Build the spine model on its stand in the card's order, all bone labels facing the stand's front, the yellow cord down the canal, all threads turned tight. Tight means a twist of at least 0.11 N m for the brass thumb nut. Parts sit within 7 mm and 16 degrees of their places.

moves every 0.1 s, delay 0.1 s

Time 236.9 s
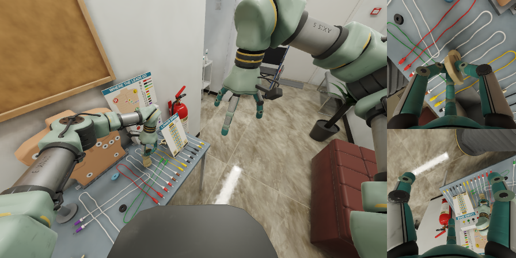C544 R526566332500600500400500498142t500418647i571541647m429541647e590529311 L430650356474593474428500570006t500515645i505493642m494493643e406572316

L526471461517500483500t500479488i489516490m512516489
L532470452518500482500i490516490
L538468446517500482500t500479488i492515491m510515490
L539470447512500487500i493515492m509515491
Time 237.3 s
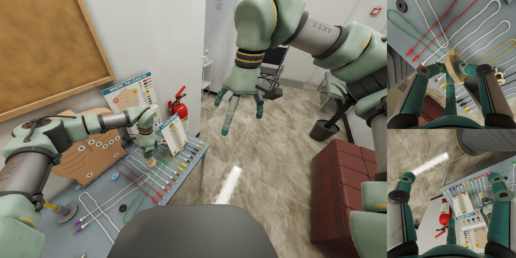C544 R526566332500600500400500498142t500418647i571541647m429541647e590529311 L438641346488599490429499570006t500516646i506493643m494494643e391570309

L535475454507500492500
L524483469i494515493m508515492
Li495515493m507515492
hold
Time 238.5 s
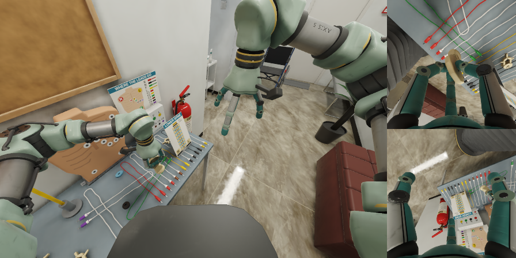C544 R526567332499600500400499498142t500418647i571541647m429541647e588529310 L450632330499600500428500570006t500516646i507494643m493494643e383570303

B479517563
B481516557
B486513543
B492507525
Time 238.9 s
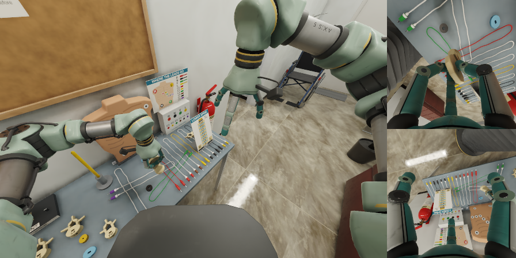C544 R527566332501600500400501498142t500418647i571541647m429541647e591529312 L451632330500600501428500570007t500516646i507494643m493494644e387570305

Lm501513495 B496504514
B495506520
B492512536
B487518553
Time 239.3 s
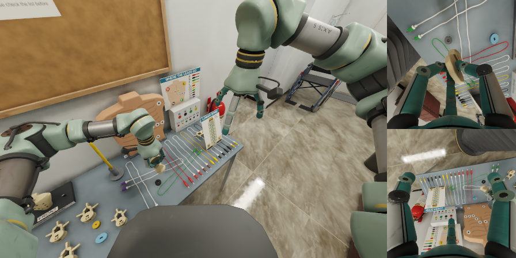C544 R527567333500600500400500499142t500418647i571541647m429541647e589529311 L451632331499600500429500570007t500516646i507494643m493494643e385570305

B485522562
Lt500479488i500514496m502514495 B484522563
B486519555
B489514541
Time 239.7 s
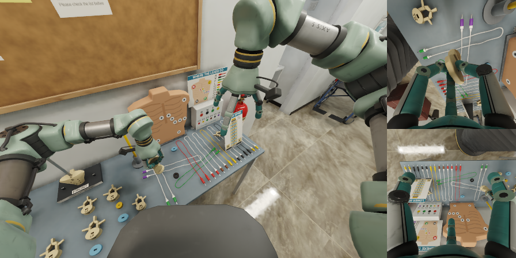C544 R526566332500600500400500498142t500418647i571541647m429541647e590528311 L450632330500600500428500570007t500516646i507494643m493494643e385570304

L508498501 B495507522
B498504513
B498508521
B495515539
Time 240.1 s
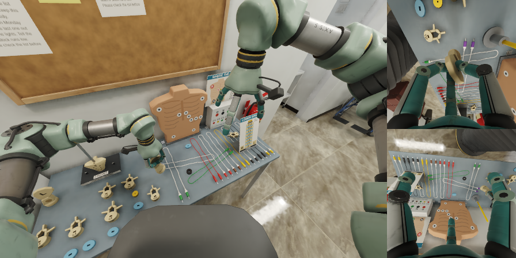C544 R528566333500600500400500499142t500418647i571541647m429541647e591529312 L452632331500600500429500570007t500516646i507494643m493494643e387571306

B493522555
B491525564
B491526564
B492522556
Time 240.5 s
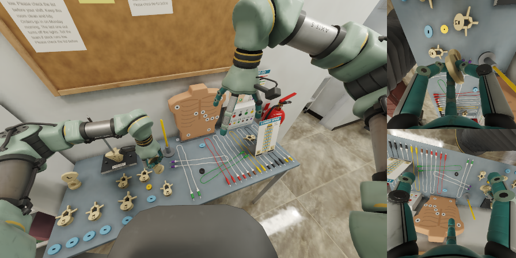C544 R525566332500600500400500498142t500418647i571541647m429541647e588528311 L449632330500600500428500570007t500516646i507494643m493494643e383570303

B495516541
B497508522
hold
hold
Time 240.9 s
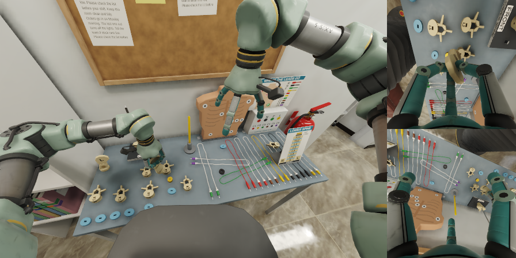C544 R528566333501600500400501499142t500418647i571541647m429541647e593529311 L452632331500600500429500570007t500516646i507494643m493494643e388571306

hold
hold
hold
hold
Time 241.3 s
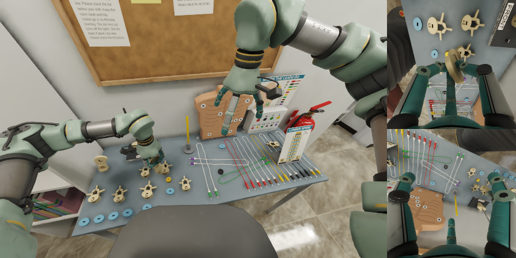C544 R526567333500600500400500498142t500418647i571541647m429541647e589529311 L450632330500600500428500570007t500516646i507494643m493494643e384570304

hold
hold
L491497508500497500500
L479495517500492498500
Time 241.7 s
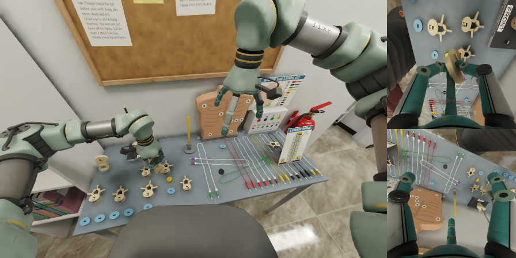C544 R526566332500600500400500498142t500418647i571541647m429541647e590529311 L451632330500600500428500570007t500516646i507494643m493494643e385570305

L464493528501480496500
L457492533501468493500
L455492533500458492500
L459492531499453491500
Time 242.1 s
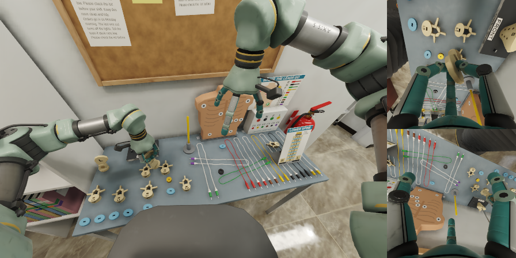C544 R526566332500600500400500498142t500418647i571541647m429541647e590529311 L442631337503600501418502557007t500516646i507494643m493494643e380570300

L463493528497450490500
L467493526496449490500
L469494524495449490500
L471493522494450490500
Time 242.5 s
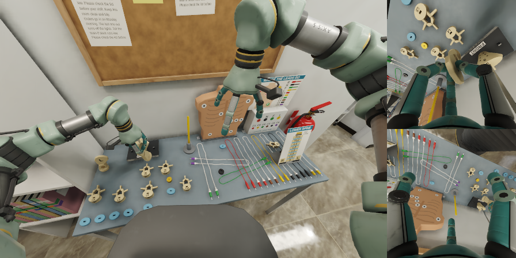C544 R526566332500600500400500498142t500418647i571541647m429541647e590529311 L430629347513599502401513508007t500516646i507494643m493494643e374573294

L472494521493450490500
L472493520491450490500
L472493521490450490500
L471493521489451490500
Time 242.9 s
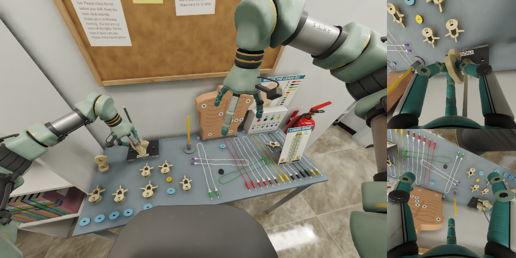C544 R526566332500600500400500498142t500418647i571541647m429541647e590529311 L421627355522597504414522454007t500516646i507494643m493494643e372576291

L471493521488451490500
L470493522487451490500
L468492523486451490500
L465491525485452491500
